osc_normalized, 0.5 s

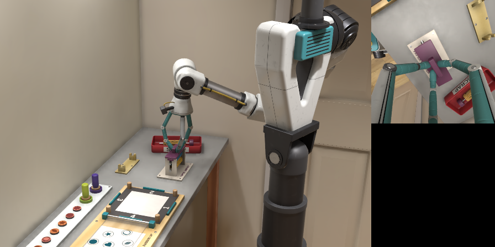R 516 -80 93, 11 2 -99, 84 -54 8, 14, tips 0 -12 198, 14 8 199, -10 5 198. Base. Camera -744 1155 898, 65 -66 -37, -71 -70 1

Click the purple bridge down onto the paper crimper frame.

[0.008, 0.002, 0.046, 0.002, 0.004, 0.001, 1.00, 0.000, 0.000, 0.000, 0.008, 0.004, 0.004, -0.006, 0.013, 0.005, 0.003, 0.000, 0.000]
